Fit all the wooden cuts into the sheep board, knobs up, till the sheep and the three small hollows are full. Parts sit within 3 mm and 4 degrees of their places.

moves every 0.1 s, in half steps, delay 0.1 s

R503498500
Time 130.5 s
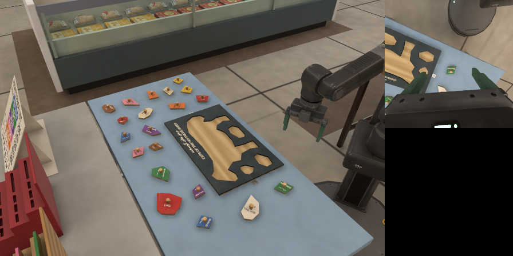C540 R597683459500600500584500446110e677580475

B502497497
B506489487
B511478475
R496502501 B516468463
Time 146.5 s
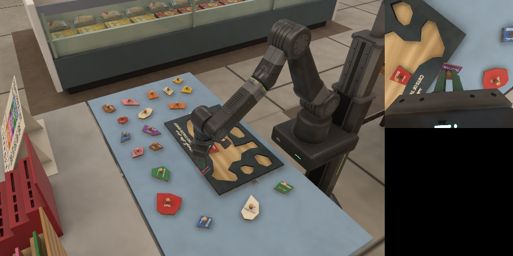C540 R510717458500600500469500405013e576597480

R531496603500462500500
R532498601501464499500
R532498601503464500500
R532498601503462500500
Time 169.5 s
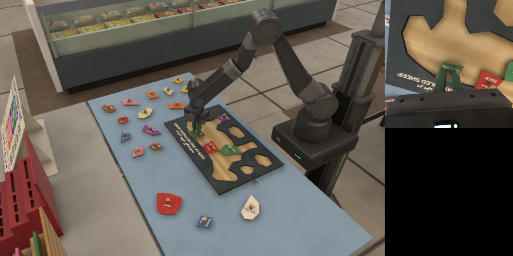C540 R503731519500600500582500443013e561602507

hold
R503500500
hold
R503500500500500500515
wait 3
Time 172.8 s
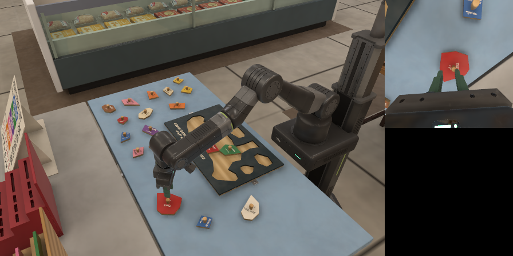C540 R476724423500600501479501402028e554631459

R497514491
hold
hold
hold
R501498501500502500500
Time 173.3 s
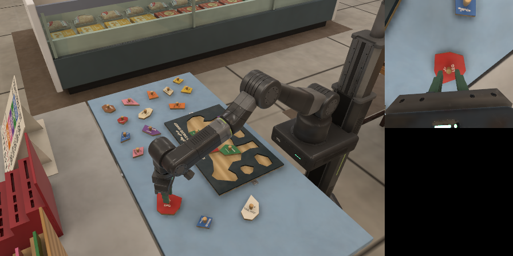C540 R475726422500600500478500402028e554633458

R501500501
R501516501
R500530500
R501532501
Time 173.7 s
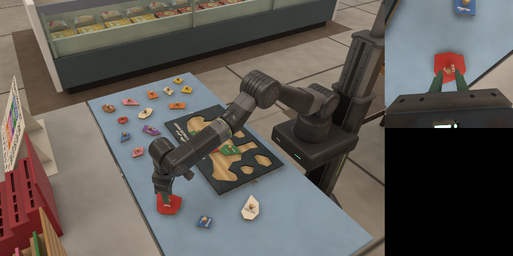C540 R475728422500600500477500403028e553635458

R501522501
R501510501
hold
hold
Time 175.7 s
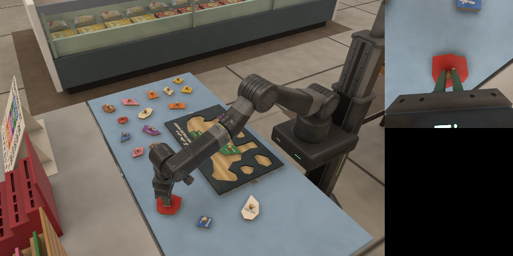C540 R475733422500600500477500403013e552636457

R501476501
R504456507500496500500
R512442530500482500500
R522440559500466500500
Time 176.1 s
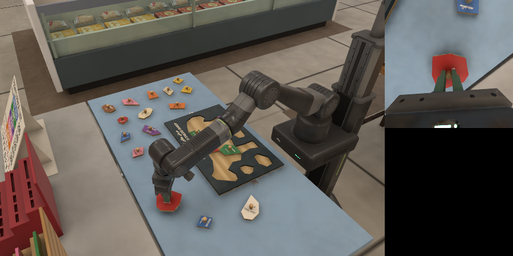C540 R476725425500600500483500401013e554630460

R530450582500454500500
R535466593500448500500
R537482597500444500500
R537488600501442499500
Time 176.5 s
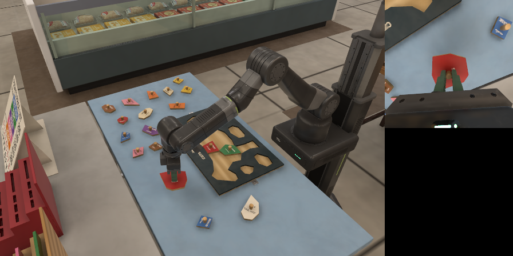C540 R483717444499600500521500402013e560614471

R537494600501442499500
R537496600500442500500
R538498599500442500500
R538496599501442499500
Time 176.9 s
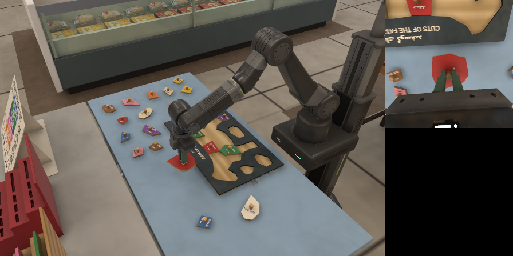C540 R491717466500600499561500420013e565605482

R537498600501442499500
R537498600500442500500
R538498599500442500500
R538498599501442501500
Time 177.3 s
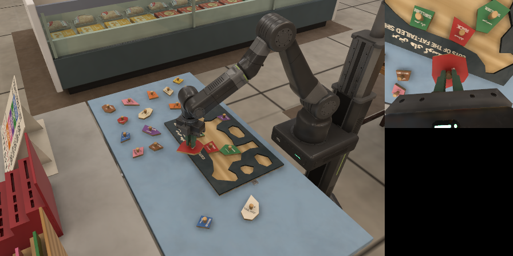C540 R498717487500600499589499454013e569598493

R538498599501442501500
R538498599501442499500
R538498599501442499500
R538500599500442500500
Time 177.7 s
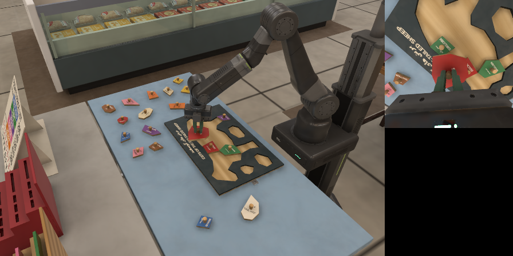C540 R506717509500600499600500496013e572594504

R537506597501442501500
R535514593501444501500
R529528574500456500500
R521540552501470499500
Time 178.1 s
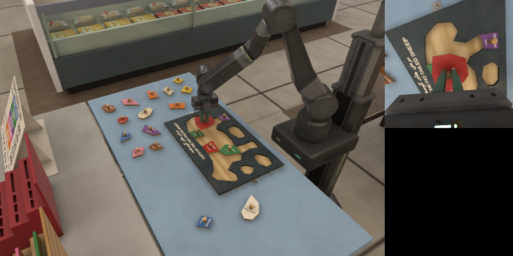C540 R513721529500600499594500535013e573593513

R512540524503484500500
R505532506
R501516499
R501504499
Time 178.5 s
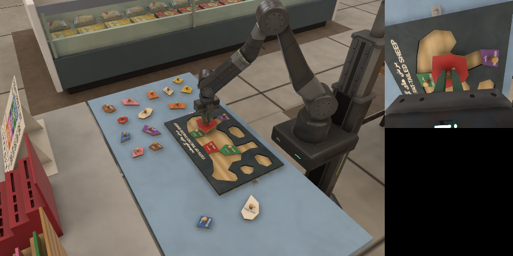C540 R514727532500600500591500541013e569596515

hold
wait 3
R503498497
hold
hold
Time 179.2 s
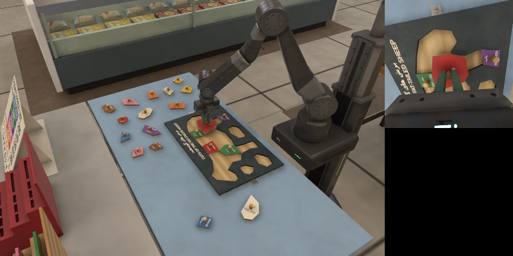C540 R514728532500600500591500541013e568596515

hold
R503502500500498500500
R503506500
R501510501500498500500
R500510500
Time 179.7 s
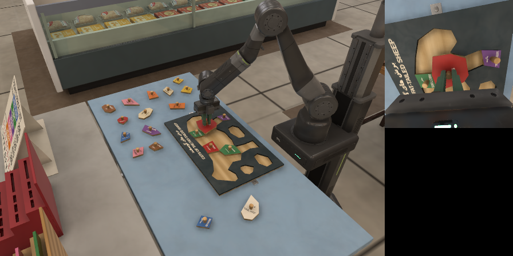C540 R514729532500600500591500542013e567597515

R501510499
R503510497
R503506500
hold
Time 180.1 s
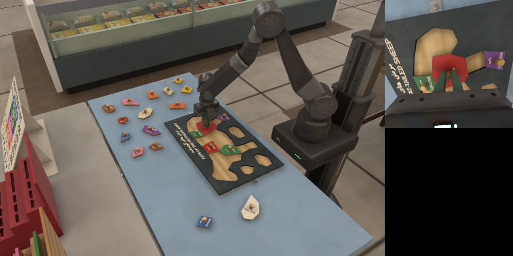C540 R514731532500600500591500542013e566598515

hold
R503500500500500500515
hold
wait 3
R501500499
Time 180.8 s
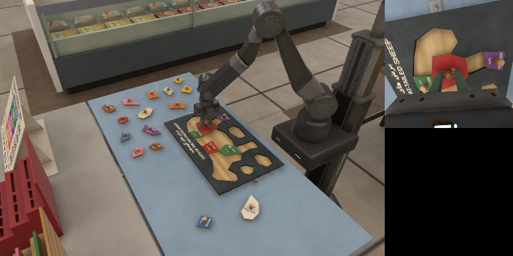C540 R514732532500600500591500542028e566598515

hold
hold
hold
R503476500
R504456493
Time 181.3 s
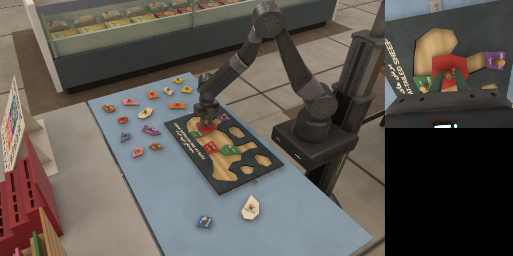C540 R514730532500600500591500542028e567597515

R514450465
R523456434
R529470412
R531486402
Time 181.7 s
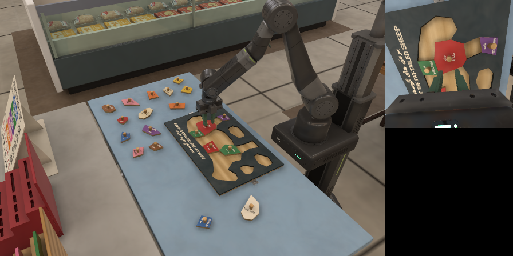C540 R518721520500600500591500542028e576591508

R533496400
R533498400
R533498400
R534498399
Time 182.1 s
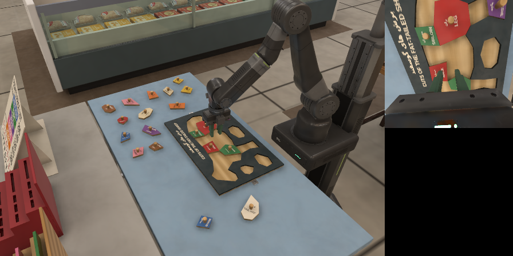C540 R525721498500600501591500542028e582589498

R531500399
R531500399
R533500400
R533500400
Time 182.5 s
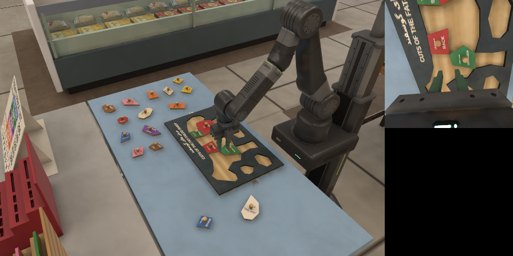C540 R531721478500600501591500542028e585589490

R533500400
R533498400
R531498399
R530500400
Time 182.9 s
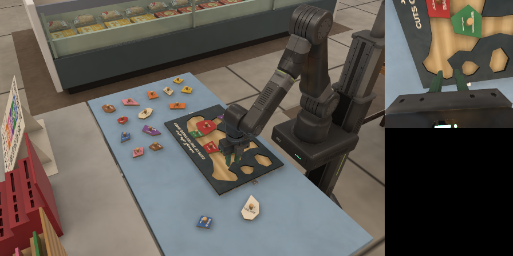C540 R539721454500600501591500542028e591590478

R530500400
R531498402
R531498402
R531502405
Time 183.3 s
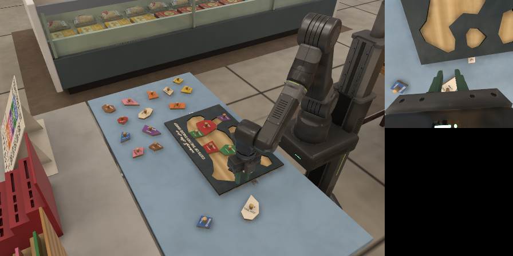C540 R545721432500600501591500542028e595593468

R528508416
R523514431
R515520455
R508522476
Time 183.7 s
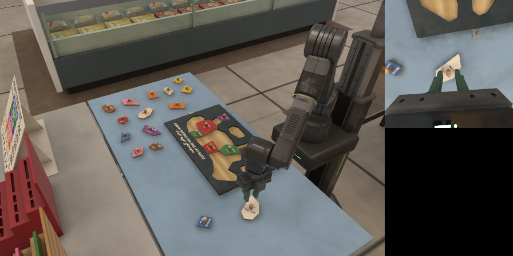C540 R550723417500600501591500542028e597596461

R503512492
hold
hold
hold
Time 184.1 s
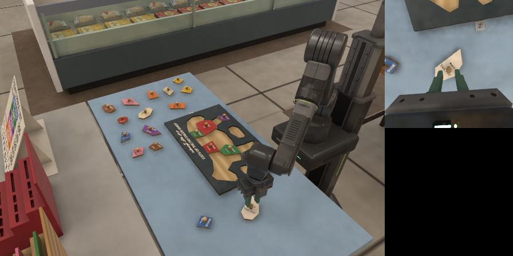C540 R551726415500600500591500542028e596598457

hold
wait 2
R500500506
hold
hold
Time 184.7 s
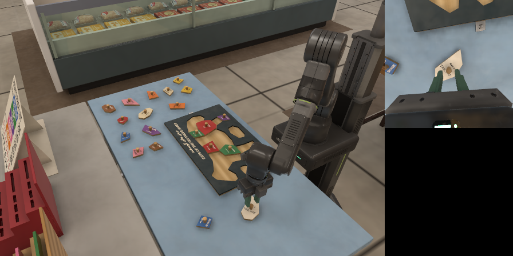C540 R551726416500600500591500542028e596598457

hold
R501516501
R503532500
R501532501
R501522501
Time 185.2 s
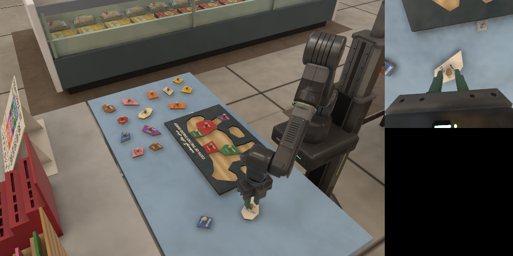C540 R551731415500600500591500542028e594601455

R501510501
R501502501
hold
R500498503500500500472
hold
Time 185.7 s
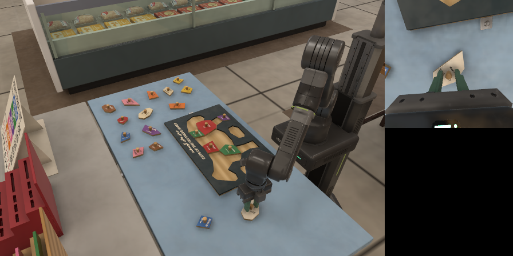C540 R551733415500600500591500542028e594602454

hold
hold
hold
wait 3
R500478503
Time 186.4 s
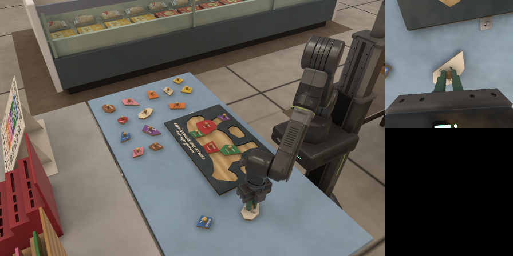C540 R551733415500600500591500542013e594602454

R498454507499504501500
R491440531499522501500
R481440556500542500500
R475454570501556499500
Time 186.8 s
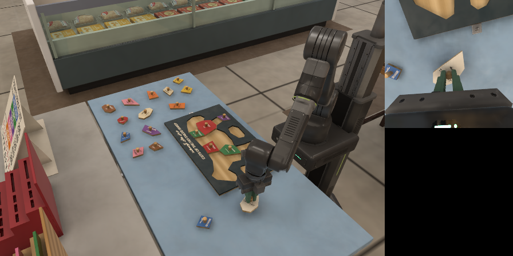C540 R548722421500600499596500527013e596595463

R472470576501560499500
R472482578500562500500
R474488580501562501500
R472492578501562501500
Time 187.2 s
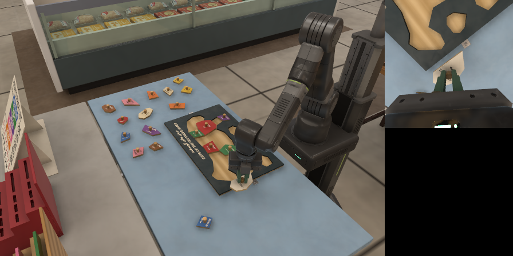C540 R542717438500600500598500481013e595591473

R471494577500562500500
R472498578500562500500
R472498578500562500500
R472498578501562501500
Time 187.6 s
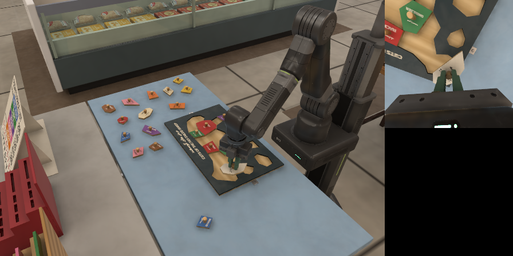C540 R536717455500600499578499438013e591589480

R472498578501562501500
R472498578500562500500
R472500578500562500500
R472500578500562500500
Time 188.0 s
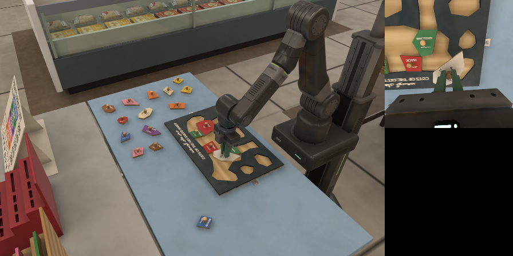C540 R529717472500600499541499409013e588588488

R474498577501560501500
R474498577501560501500
R474498577500562500500
R472498578500562500500
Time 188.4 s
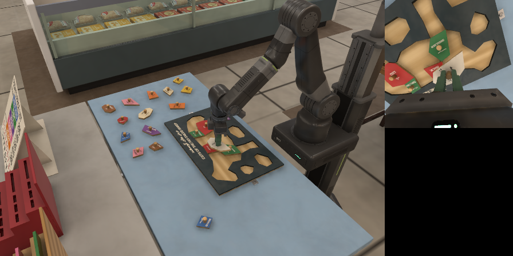C540 R523717488500600499496499400013e584588495

R472498578503562500500
R474500577503562500500
R474500577500562500500
R472498576500562500500
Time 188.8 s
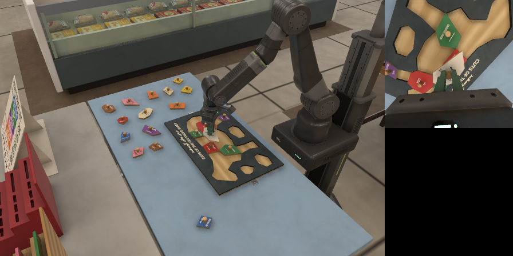C540 R516717506500600500450500413013e579590502

R472498576501562501500
R474498577501562501500
R474498577500562500500
R471500577500560500500
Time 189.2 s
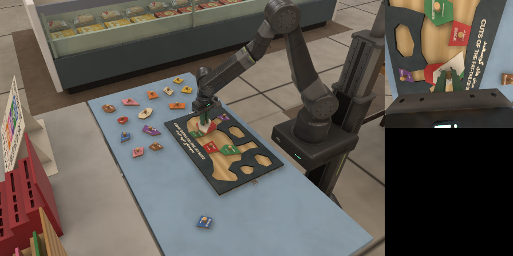C540 R510717522500600499416500446013e574592510

R472502576501560501500
R474506577501562501500
R477512574501560501500
R478526562500550500500
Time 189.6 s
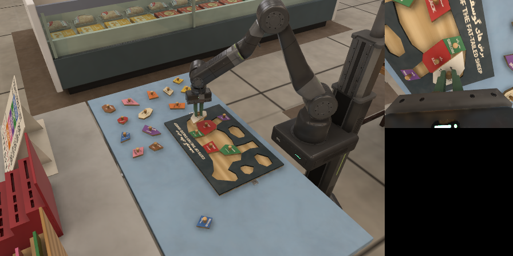C540 R503719539500600500401500489013e568596518

R483538546500538500500
R494540525501522501500
R501532507
R503516500
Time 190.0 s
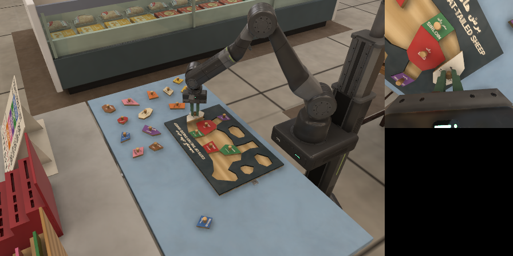C540 R501727546500600500400500507013e561602522

R501504499
hold
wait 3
R504498496
hold
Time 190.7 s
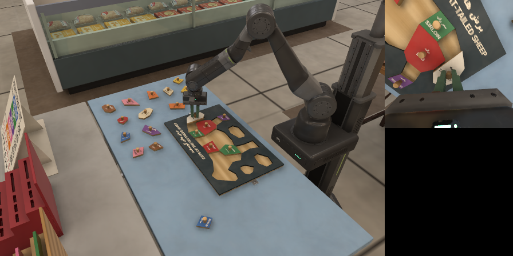C540 R501728545499600500400499507013e561602522

hold
hold
R501502499
R501506499500498500500
R501510499
